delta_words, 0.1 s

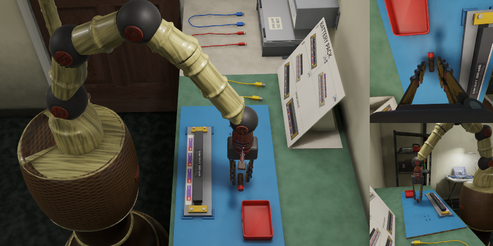R 105 1267 906, -1 100 1, -100 -1 6, 32. Camera 1320, -5 74 67, 100 6 0

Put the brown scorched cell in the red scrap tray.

R right 1 down 12 tipaway 0
